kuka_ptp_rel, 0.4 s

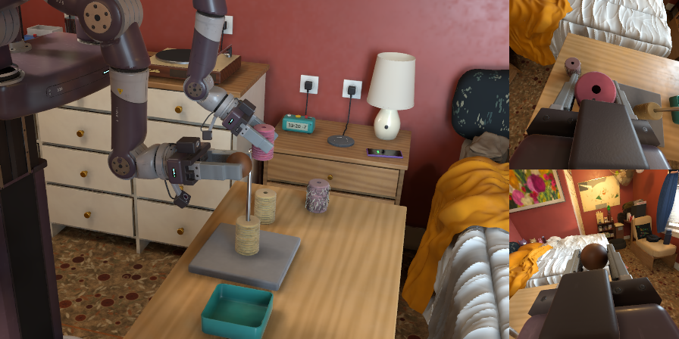R joints -5 51 49 83 0 -99 0, 577 -144 333, 99 8 11, 8 -100 0, 47. L joints 11 38 59 93 0 -65 0, 479 271 213, 80 16 -57, 19 -98 -1, 59. Torso joints 919. Base. Camera 963 -1058 776, -33 85 -41, 92 38 4

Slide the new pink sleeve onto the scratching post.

R: GRIP(36.6)
L: PTP_REL {A1 -9.31, A2 -11.97, A3 -3.33, A4 9.00, A5 0.17, A6 6.38, A7 0.14}
L: GRIP(49.0)
